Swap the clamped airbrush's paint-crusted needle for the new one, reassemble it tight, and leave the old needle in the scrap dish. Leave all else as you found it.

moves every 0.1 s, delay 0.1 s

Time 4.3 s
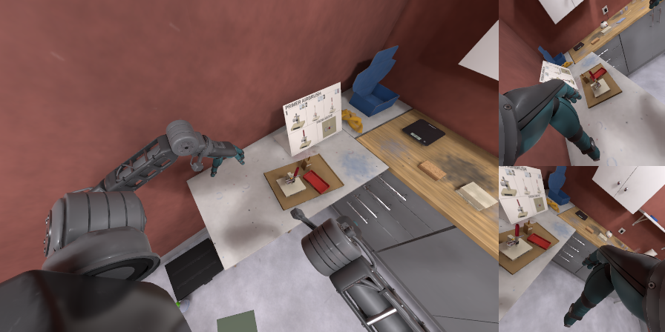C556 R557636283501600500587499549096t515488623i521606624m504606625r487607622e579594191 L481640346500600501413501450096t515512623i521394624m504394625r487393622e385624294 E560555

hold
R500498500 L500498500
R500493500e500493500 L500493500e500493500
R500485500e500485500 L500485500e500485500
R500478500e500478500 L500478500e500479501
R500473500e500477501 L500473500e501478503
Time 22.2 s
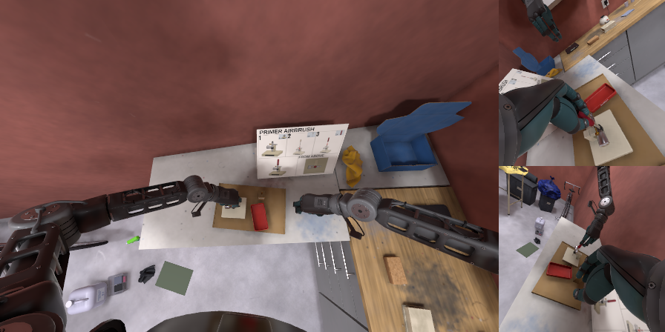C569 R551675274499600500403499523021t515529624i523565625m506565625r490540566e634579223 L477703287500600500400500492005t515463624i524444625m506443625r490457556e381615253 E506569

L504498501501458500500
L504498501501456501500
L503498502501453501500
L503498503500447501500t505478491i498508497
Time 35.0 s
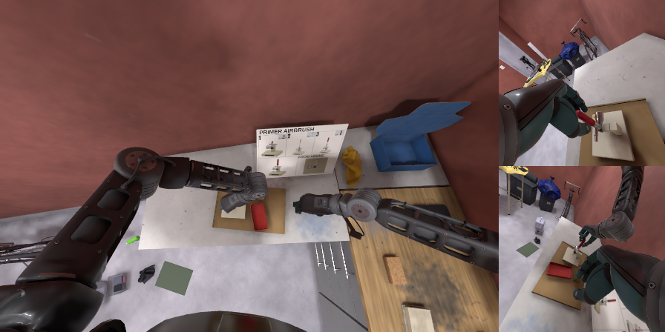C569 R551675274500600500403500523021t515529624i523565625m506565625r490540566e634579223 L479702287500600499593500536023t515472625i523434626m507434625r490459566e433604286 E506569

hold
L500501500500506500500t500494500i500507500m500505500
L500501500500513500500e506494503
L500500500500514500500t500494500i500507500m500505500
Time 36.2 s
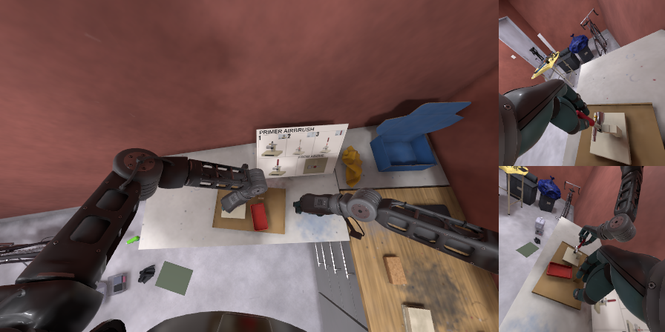C569 R551675274500600500403500523021t515529624i523565625m506565625r490540566e634579223 L479702287500600499582501557006t515464624i525444626m506442625r490459563e432605285 E506569

L500500500500443500500t501488496i498508497m500504498
L500499500500442500500t501487496m500505498r500500497
L500499499499442500500t501486496i497509497r500500497e458505487
L500499499499443500500
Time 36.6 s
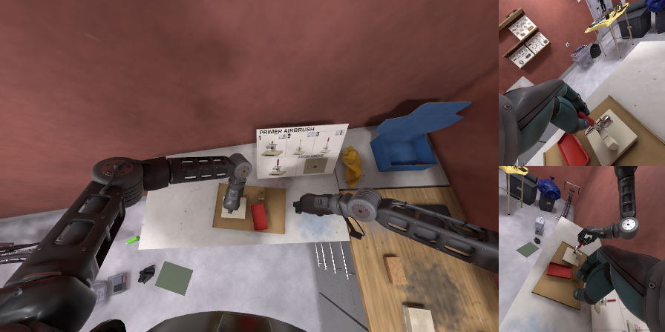C569 R551675274500600500403499523021t515529624i523565625m506565625r490540566e634579223 L478702287500600500515500599006t515464624i525444626m506443625r490459560e420609282 E506569

L500499499500443500500t502486495r500499498
L500500498500443500500e451500477
L500499498500443500500
L500499498500444500500i498508497m500503498r500499499
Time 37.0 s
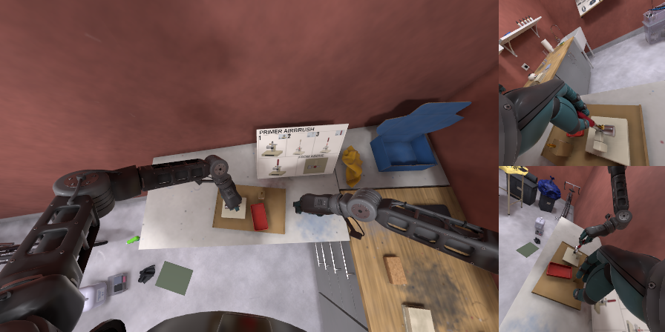C569 R551675274499600500403499523021t515529624i523565625m506565625r490540566e634579223 L478702287500600500439500579006t515465625i524444626m506443625r490458557e401610274 E506569

L500500498500445500500e462493477
L500500498500453500500
L501499498500462500500
L501499498500467500500e484502482
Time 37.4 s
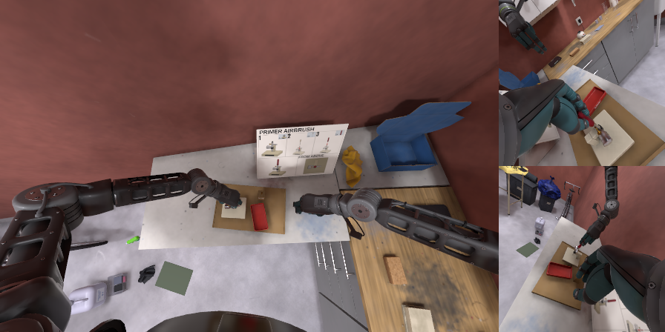C569 R551675274499600500403499523021t515529624i523565625m506565625r490540566e634579223 L477702287500600500402500519006t514464624i524444626m506443625r490457556e386607265 E506569

L501499498500468500500
L502499497500468500500
L502499498501468500500
L502499498501467500500
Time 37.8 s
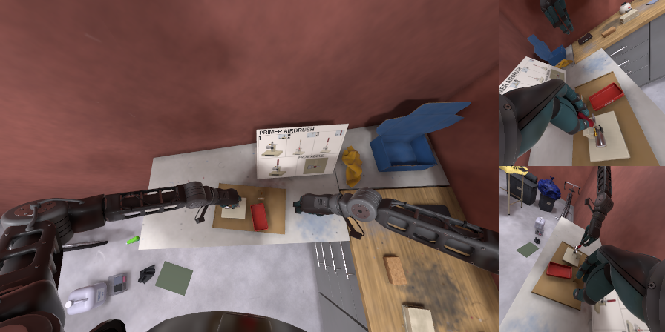C569 R551675274500600500403499523021t515529624i523565625m506565625r490540566e634579223 L477702286500600500403500474006t513464624i524445626m506442625r490457556e380610257 E506569

L502499498500462500500
L502499499500455501500
L502499499501449501500
L502498500501444501500t505486496m499506498r500499499
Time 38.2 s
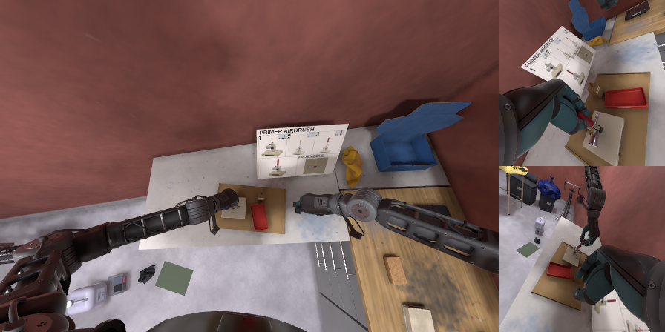C569 R551675274500600500403499523021t515529624i523565625m506565625r490540566e634579223 L478703286500600499432500427006t513464624i524445626m506442625r490457556e380623239 E506569

L502498500501442501500e543540456
L502498501500441502500
L501499501500441502500
L501499500500441502500e567529476
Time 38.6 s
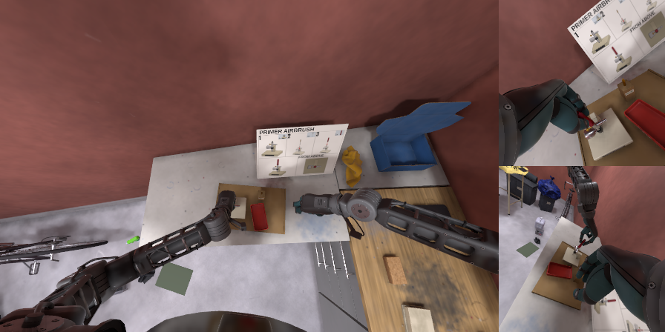C569 R551675274500600500403500523021t515529624i523565625m506565625r490540566e634579223 L478703286501600500505500400005t515464625i524444626m505443625r490457556e395639221 E506569

L501498500500445502500
L501498500500451502500
L501499500500464502500
L501499500499482502500
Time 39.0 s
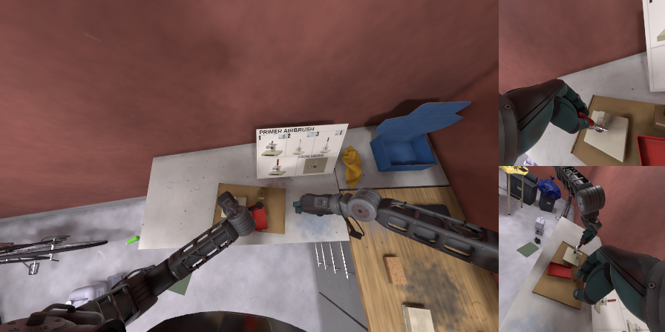C569 R552675274500600500403500523021t515529624i523565625m506565625r490540566e634579223 L478702286501600501570500429005t516464625i524444626m505443625r490457556e420647212 E506569

Lt501486495
L501499500500499501500
hold
hold
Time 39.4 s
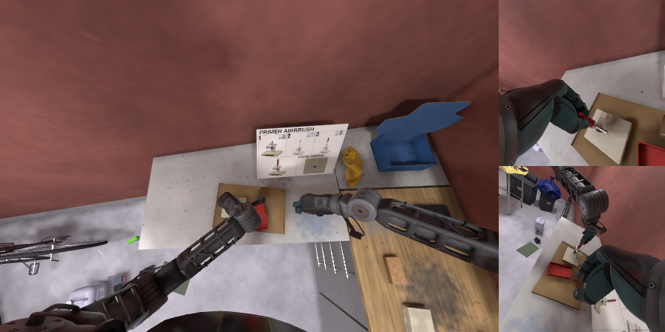C569 R551675274500600500403500523021t515529624i523565625m506565625r490540566e634579223 L479702286499600500577501436005t515463624i524444626m505443625r490457556e427648212 E506569

L500499500500499500500t501493498i499505498m500502499
Lt501500500i500501500m500501500
L500499499500507500500t500502500i500498500m500498500
L500499499500520500500t500504500i500496500m500496500e475497504
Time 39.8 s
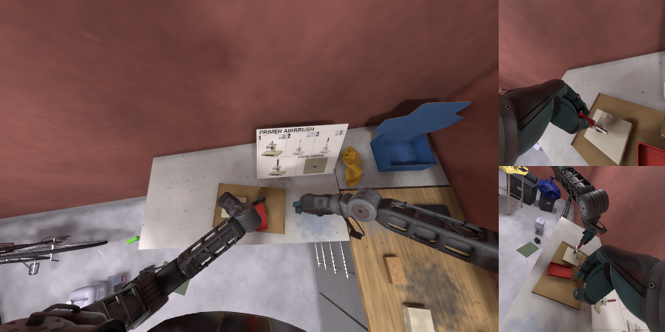C569 R551675274500600500403500523021t515529624i523565625m506565625r490540566e634579223 L479702286499600500577501437007t515465625i524443626m505442625r490457556e427648212 E506569

L499500500500538500500t500508500i501489500m500491500r500501502
L499500501500553499500t500507500i500491499m501491500r500501505e436485514
L499500499500561499500t500504500i499495499m501496500r500501505
L499499499501562499500i499500499m501501500r500501505e430469528
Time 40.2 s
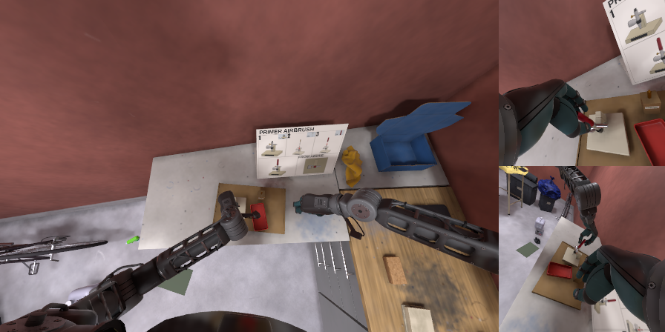C569 R551675273499600500403499523021t515529624i523565625m506565625r490540566e634579223 L478702286499600500530501405024t515472625i524433626m506433625r490458559e411645215 E506569

L500499499501562499500m500502500r500501505
L499500500500562499500i500501500r500501504
L499500500500559499500i500501500r500501503
L499500501500555498500t500499500e472457553
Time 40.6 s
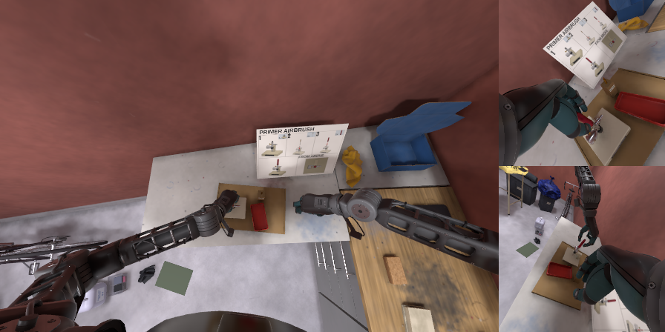C569 R551675274499600500403499523021t515529624i523565625m506565625r490540566e634579223 L478702285499600501447500415023t515472625i524434625m506434625r490459565e387632228 E506569

L499500501499549498500
L499500502499541499500
L499500501499536499500
L500500500500534499500
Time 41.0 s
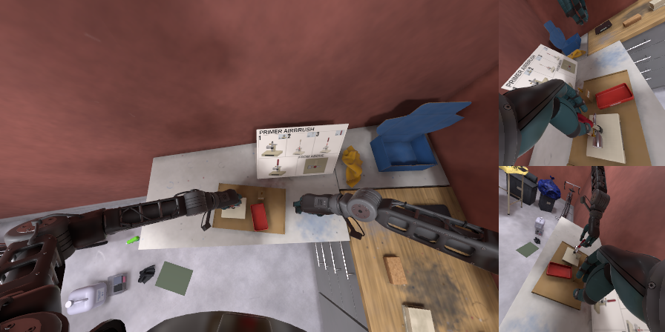C569 R551675274500600500403499523021t515529624i523565625m506565625r490540566e634579223 L478702285500600501407500464022t515471625i524434625m506434625r490460566e379616248 E506569

L498500502500533499500
L499501502500533500500
L500500503500533500500
L501499501499535500500
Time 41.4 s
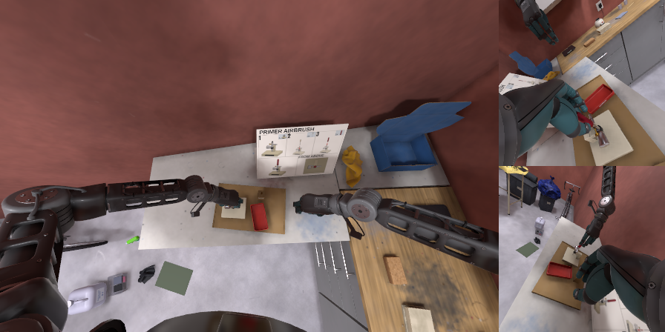C569 R551675274500600500403500523021t515529624i523565625m506565625r490540566e634579223 L477702286500600501400500509022t515471625i524434625m506434625r490460566e383606263 E506569

L501500501499542499500
L501500502500550499500
L502499502500556499500
L501499501500560500500
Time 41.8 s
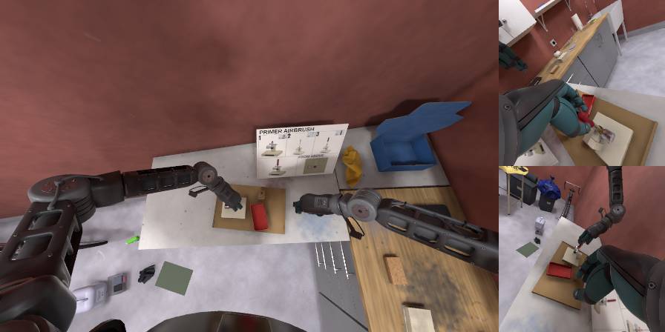C569 R551675274500600500403500523021t515529624i523565625m506565625r490540566e634579223 L478702287501600500424501565022t515471625i524434625m506434625r490460566e392607270 E506569

L501500502500562500500e553500526
L501501501501563500500
L501500502501563500500e553494520
L501501500501563500500
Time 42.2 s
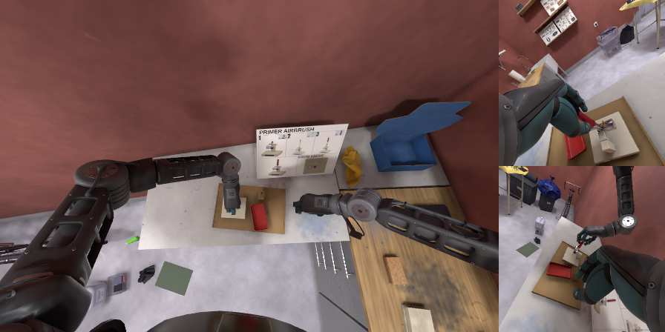C569 R551675274500600500403500523021t515529624i523565625m506565625r490540566e634579223 L478702287502600499500501600022t515471625i524434625m506434625r490460566e411608280 E506569

L500500502501562500500
L500501500501562501500e538490510
L500500501501555501500
L501500501501546500500
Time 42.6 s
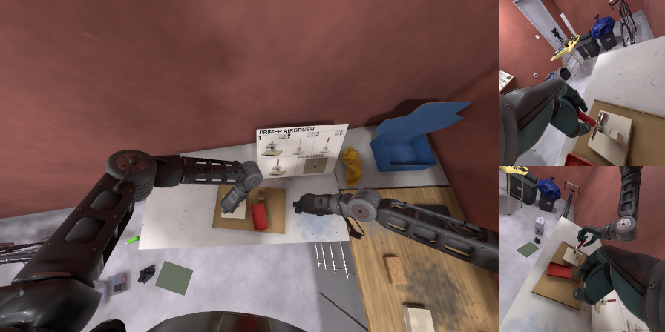C569 R551675274500600500403500523021t515529624i523565625m506565625r490540566e634579223 L478702287500600498576501565022t515471625i524434625m506434625r490460566e428606285 E506569

L500500501501528500500
L500500500501512500500
hold
hold
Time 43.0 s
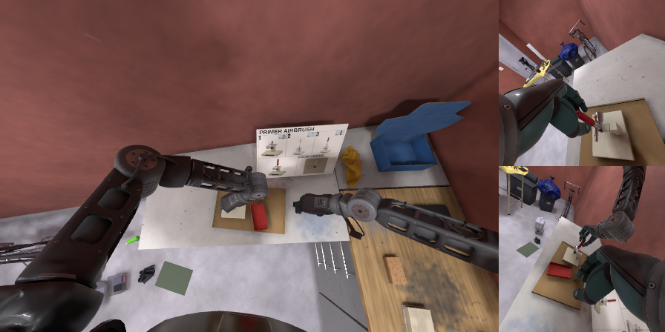C569 R551675274500600500403500523021t515529624i523565625m506565625r490540566e634579223 L479702287500600499593501536022t515471625i524434625m506434625r490460566e434603286 E506569

L500501500500506500500t500496500i500503500m500504500
L500501500500512500500t500494500i500504500m500505500
L500500499500514500500i500504500m500505500
L500500499500510500500t500495500i500505500m500505500
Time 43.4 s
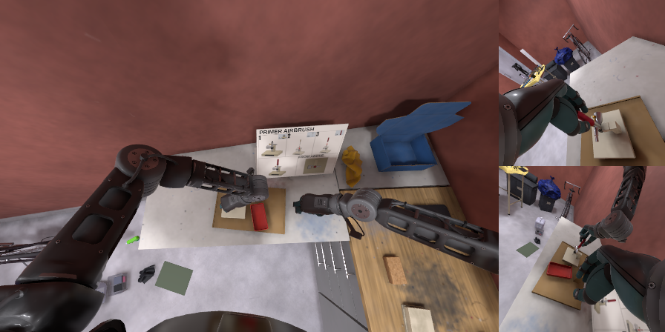C569 R551675274500600500403500523021t515529624i523565625m506565625r490540566e634579223 L479702287500600499597501526014t515467625i524438625m506438625r490460566e434602286 E506569

L500500500t500495500i500505500m500505500
L500500500500498500500t500499500i500505500m500505500
L500500500500487500500t500497499i500501500m500501499
L500500500500476500500t501492497i499502499m500503498r500500499e495504498
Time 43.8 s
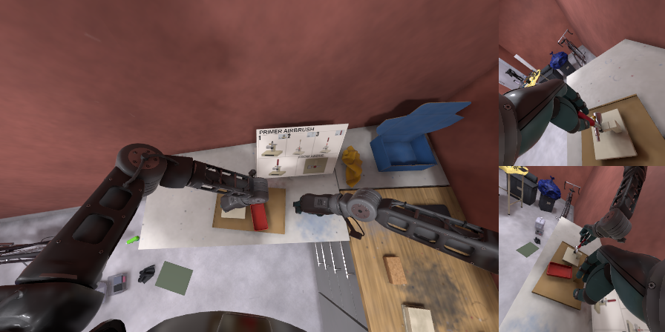C569 R551675274500600500403500523021t515529624i523565625m506565625r490540566e634579223 L479702287499600499597501522009t515466625i524442626m506442626r490460566e435602287 E506569

L500500501500461501500t501487496i499504498m500505497r500500497
L500500501500449501500t501486495i498506497m500506497
L499500500500442501500r500500497e472512492
L499499500500441500500i499507498m499506497r500500497
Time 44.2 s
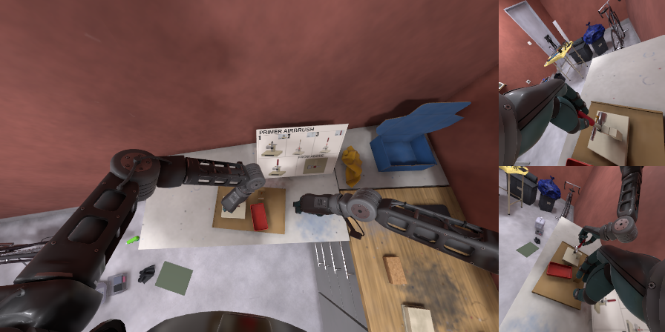C569 R551675274500600500403500523021t515529624i523565625m506565625r490540566e634579223 L479702287500600499569501573006t515463624i524441625m507443625r490460563e430605285 E506569

L499499499500441500500e460506490
L499499499499441500500r500500497
L499499499499441500500e452503484
L500499498500441500500i498505498m500505498r500499497
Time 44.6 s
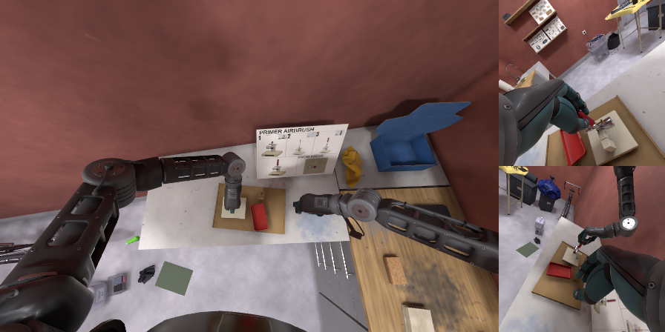C569 R551675274500600500403499523021t515529624i523565625m506565625r490540566e634579223 L478702287500600499492501600006t515463624i524442625m506443625r490459559e415608281 E506569

L500499497500441500500e449499477
L500499497500441500500
L500499497500445499500r500499499
L500499497500449499500e465492479
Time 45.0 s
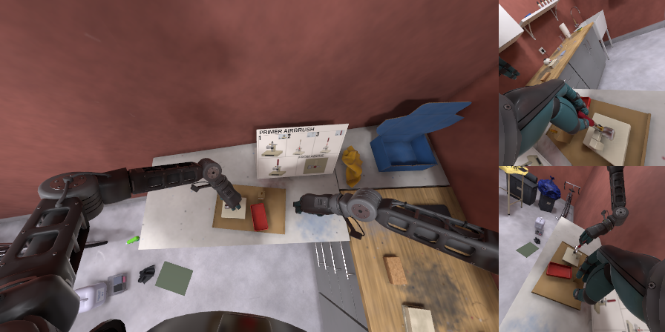C569 R551675274499600500403499523021t515529624i523565625m506565625r490540566e634579223 L477702287499600500421500561006t515464624i523442625m506443625r490458557e396608272 E506569

L501499497500455500500
L501499497500460500500e480500481
L502499497500464499500e481514469
L502499497500465499500e483524459
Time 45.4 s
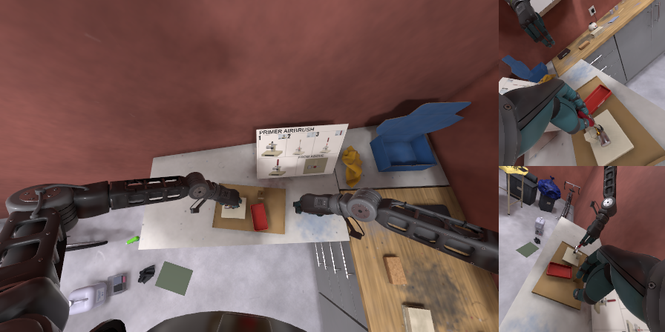C569 R551675274500600500403499523021t515529624i523565625m506565625r490540566e634579223 L477702287500600500400500504006t515463624i523442625m506443625r490458556e384606264 E506569

L502499498500465500500
L501499499501464500500
L501499499501464500500
L502500499501459500500
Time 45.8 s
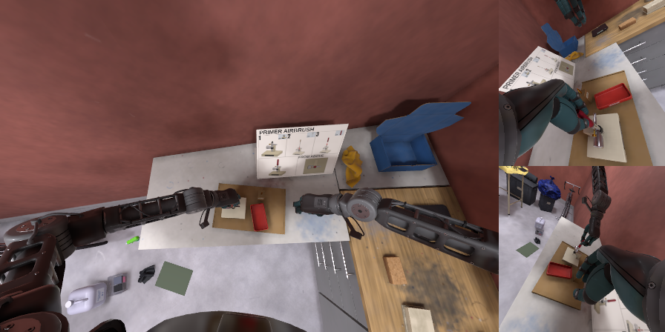C569 R551675274500600500403499523021t515529624i523565625m506565625r490540566e634579223 L477702286500600500410500456006t515463624i523442625m506443625r490458556e379616248 E506569

L502500500500451501500
L501499500501449501500e529542442
L500498500501452501500
L500498500501461501500
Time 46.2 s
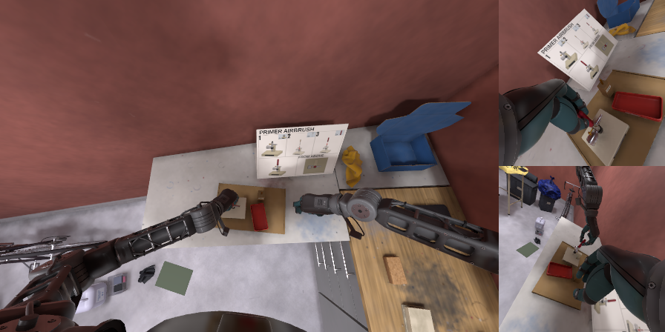C569 R551675274500600500403500523021t515529624i523565625m506565625r490540566e634579223 L478702286500600500455500411006t515463624i523442625m506443625r490458556e385631228 E506569

L501498500501472501500
L501497500501484501500
L501496500
L500495500
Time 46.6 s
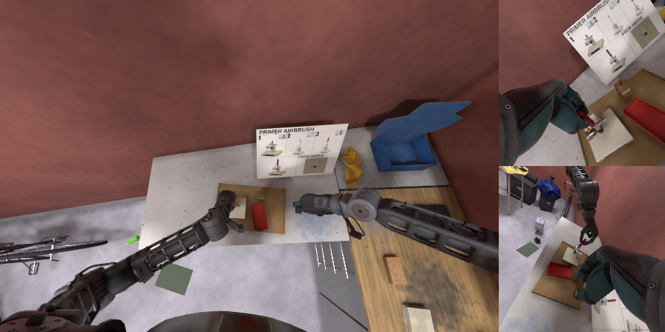C569 R551675274500600500403500523021t515529624i523565625m506565625r490540566e634579223 L478701285500600501488501401006t515463624i523441625m506443625r490458556e395639216 E506569

L500497500
hold
hold
L500497500
L500494500t500488496i499507498r499499499
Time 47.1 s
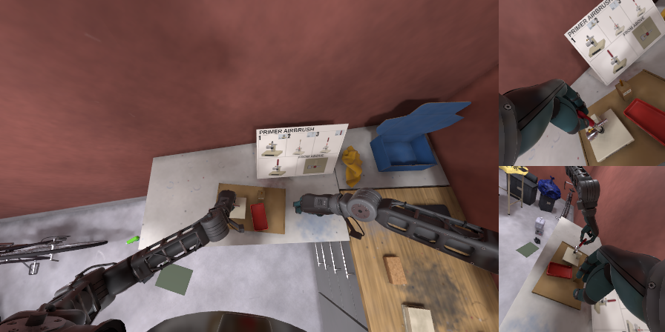C569 R551675274500600500403500523021t515529624i523565625m506565625r490540566e634579223 L478700285500600501488501401006t515463624i523441625m506443625r490458556e396639216 E506569

L500487500
L500481500
L499475500
L497474501500502500500
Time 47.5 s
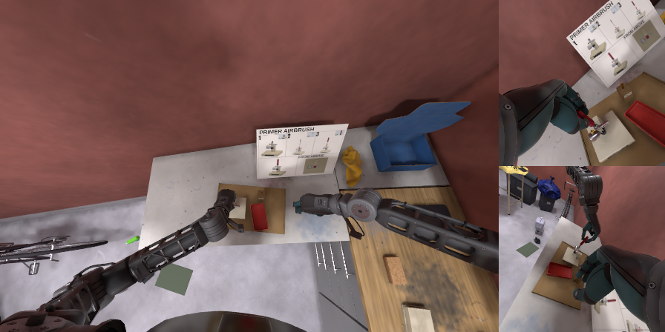C569 R551675274500600500403500523021t515529624i523565625m506565625r490540566e634579223 L478696285500600501488501401006t515463624i524442625m506443625r489457556e395639216 E506569

R499500500 L490478506500506500500
R496501501 L479486512500512500500e470479516
R486502504 L466495519500520500500
R474504507 L457503523500526500500
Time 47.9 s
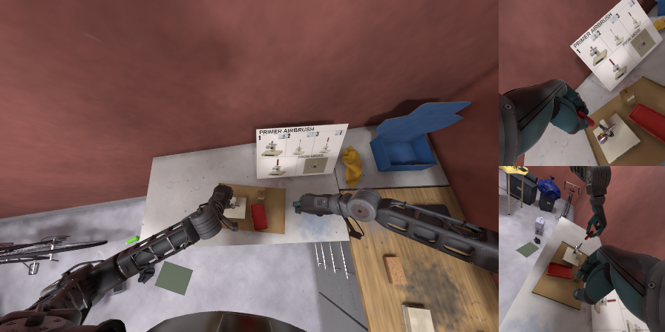C569 R551675274500600500403500523021t515529624i523565625m506565625r490540566e634579223 L474687288500600501479501402006t515463624i524442625m506443625r489457556e388634220 E506569

R460507509 L454511524500527500500
R451509511e476515544 L458516523500524499500
R445509512e470518546 L467525518500516499500
R444509514 L476534514500508499500
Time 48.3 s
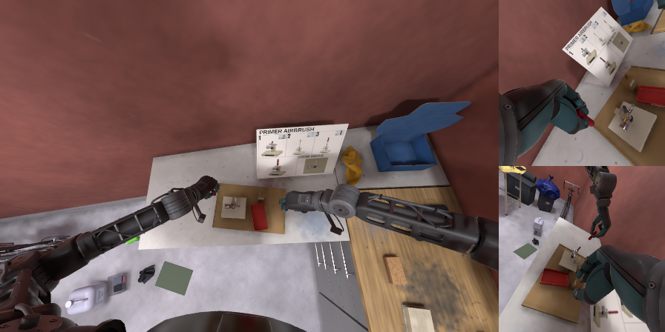C569 R537678277500600500403500523021t515529624i523565625m506565625r490540566e628584236 L457690297500600501447501415006t515463624i524442625m506443625r489457556e371617228 E506569

R444509513500501500500 L486542508
R444510513 L490545507500499500500
R444509513 L492544505500498500500
R445509512 L493541504500498500500
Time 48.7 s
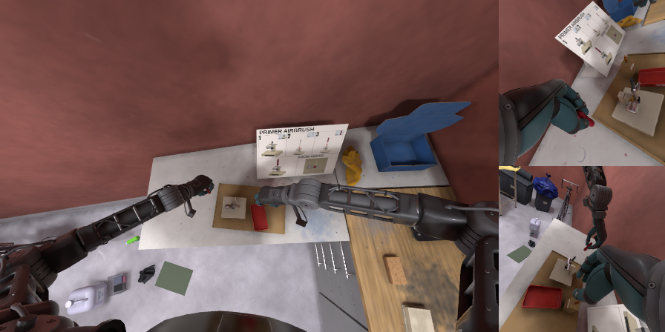C569 R514682283500600500403500523021t515529624i523565625m506565625r490540566e613594252 L449706302500600501441501419006t515463624i524442625m506443625r489457556e372618230 E506569

R447508510e457520523 L494531504
R451508506e460517518 L496520503500499500500
R456507503e464516513 L498509502t499489496
R462506500e469514509 L499503500
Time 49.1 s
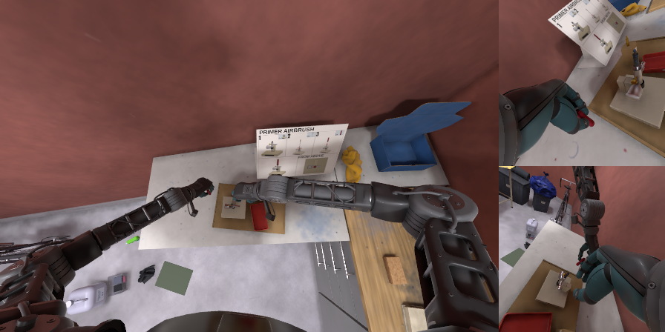C569 R492685287500600500403500524021t515529624i523565625m506565625r490540566e596602262 L447719303500600501443501418006t515463624i524442625m506443625r489457556e377623230 E506569

R472505499
R482502500
R492501500
hold
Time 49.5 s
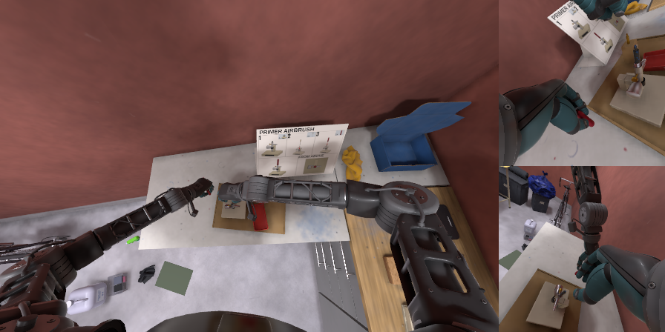C569 R480687287500600500403500524021t515529624i523565625m506565625r490540566e585607265 L446719303500600501443501418006t514463624i524442625m506443625r489457556e378624230 E506569

hold
hold
R501504499
R502509498500501500500
R504517496
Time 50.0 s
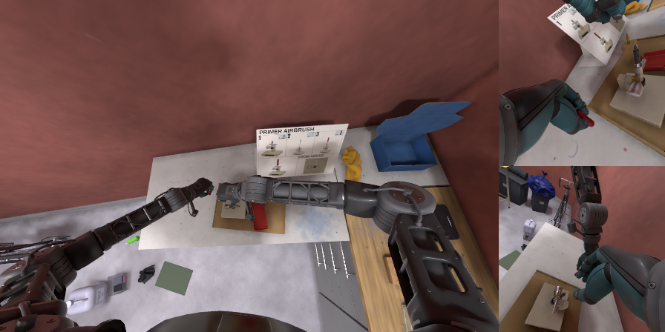C569 R479688287500600500403500524021t515529624i523565625m506565625r490540566e585607265 L446719303500600501443501418006t514463624i524442625m506443625r489457556e377624230 E506569

R505522496500502500500
R505526496
R503526497
R502525498
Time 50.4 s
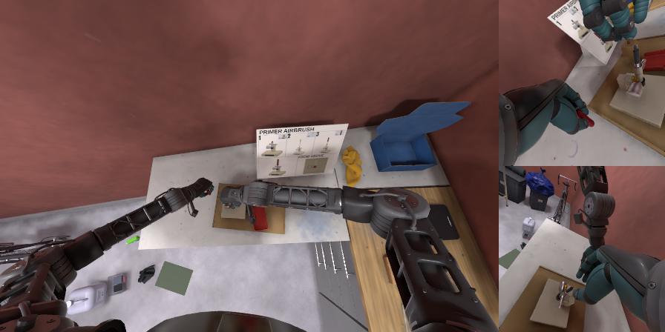C569 R481696286500600500403500526021t515529624i523565625m506565625r490540566e585612262 L446719303500600501443501418006t514463624i524442625m506443625r489457556e377624230 E506569

R500521499
R500516500
R500510500
hold
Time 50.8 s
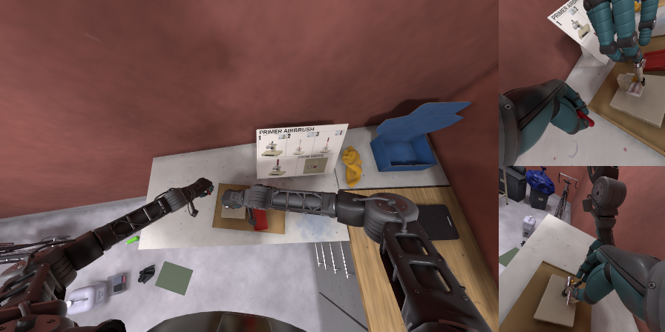C569 R481705285500600500403500526021t515529624i523565625m506565625r490540566e582615260 L446719303500600501443501418006t514463624i524442625m506443625r489457556e377624230 E506569

R500501500 Lt501489497i499507497m500505498
hold
hold
Rt500505500i500497500m500495500
